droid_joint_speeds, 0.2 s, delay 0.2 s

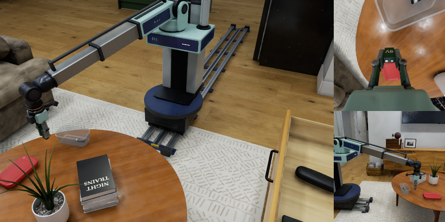R joints 17 79 233 226 0 -79 -11, 915 -262 504, 1 0 -100, 11 99 0, 25. Torso joints 416. Camera 1545 657 1333, -74 -34 -59, -42 91 1

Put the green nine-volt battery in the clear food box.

[-0.01, 0.01, -0.075, -0.074, 0.01, 0.01, -0.09, 1.00, 0.000]
